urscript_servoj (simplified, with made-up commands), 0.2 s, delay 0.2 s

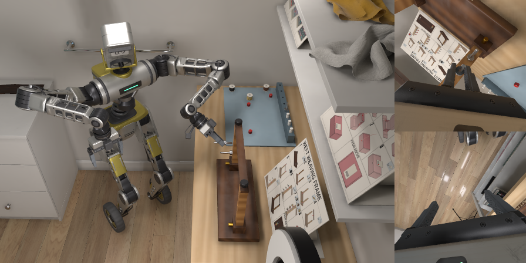R joints -24 129 35 112 -55 81 -140, 376 -275 272, 0 0 -100, 0 100 0, 110. L joints 98 39 -105 115 -141 91 -37, 539 201 190, 73 34 -59, -66 56 -50, 20. Torso joints 386. Base. Camera 1466 -664 1437, -58 45 -68, 62 79 0
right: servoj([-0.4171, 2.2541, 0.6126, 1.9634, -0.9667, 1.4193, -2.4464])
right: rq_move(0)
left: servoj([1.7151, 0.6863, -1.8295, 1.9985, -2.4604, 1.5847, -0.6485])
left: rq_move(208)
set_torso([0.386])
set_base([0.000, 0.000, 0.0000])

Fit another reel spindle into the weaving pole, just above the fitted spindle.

left: servoj([1.7129, 0.6879, -1.8310, 1.9911, -2.4644, 1.5758, -0.6526])
left: rq_move(252)
